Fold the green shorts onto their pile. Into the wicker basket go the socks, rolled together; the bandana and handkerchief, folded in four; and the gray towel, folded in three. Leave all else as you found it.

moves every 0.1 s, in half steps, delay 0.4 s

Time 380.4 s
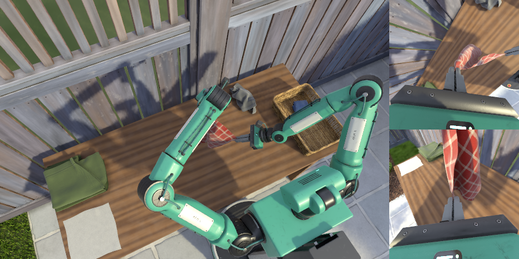C564 R551805383419558509509498600002e653699382 L508747393485591538569537438001e468720295

R511482479501506480500 L473526487493532501500
R507480477500504478500 L474528485493532501500
R507480477500504478500 L474528485493530501500e480528490
R509480478499504479500 L473528487493530501500e481526488
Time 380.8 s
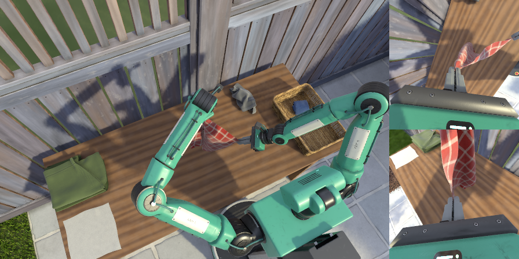C564 R553803380428568511512497599002e648690365 L502751392494593536553534422001e462727293

R512480477499504479500 L473530487493532501500e482528491
R509478478500504478500e504492470 L473530487494532499500
R509478478501504476500e509498496 L476530486494530499500
R506476479501506476500e511502510 L475532483493528501500
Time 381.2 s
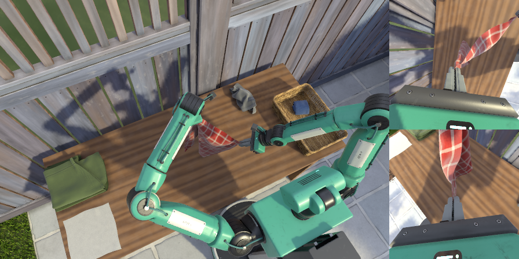C564 R554799375440579514516494599002e647685350 L495757389501595532534529411001e458733290

R504474478501508476500e502504514 L475538483493528501500
R501472476500506473500e492504516 L476542481493528501500
R500468473499506470500e484506519 L476544477495526502500
R498468472500506469500e476508521 L476546477495526502500
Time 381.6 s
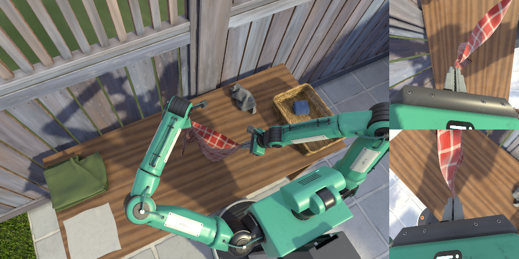C564 R556795370455588516518491598002e649684347 L489764386508596526513525404001e454739288

R497468474502508470500e470510525 L478544478496524500500
R498470477500506473500e467510526 L479540480496522500500
R501476480499504479500e473510522 L485530486496518500500
R504484487500504487500e480508517 L492518489497512501500
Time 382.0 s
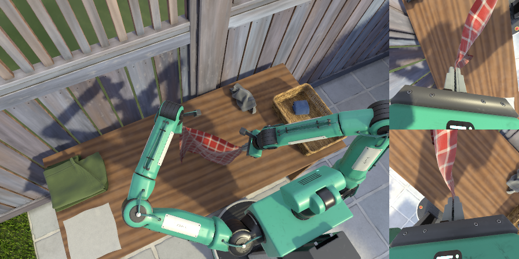C564 R555789366471594518520488597002e648684349 L484773383511597520495521402001e451744286

R505492494501502494500
L504500497
R503498499500500500500
R503500499
